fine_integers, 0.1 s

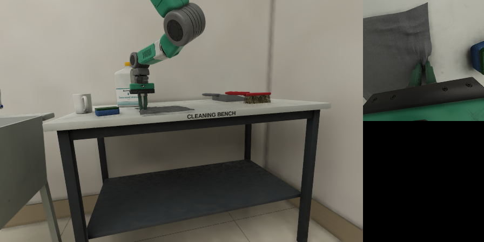R 298 -61 873, 0 1 -100, -15 99 1, 11. Base. Camera -604 -50 970, 96 -21 -18, -22 -97 -4
29828,-6062,87341,2357,-31317,-84,1082,0,0,0

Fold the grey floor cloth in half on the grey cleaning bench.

29762,-6111,87142,2354,-31318,-53,928,-24,2,0
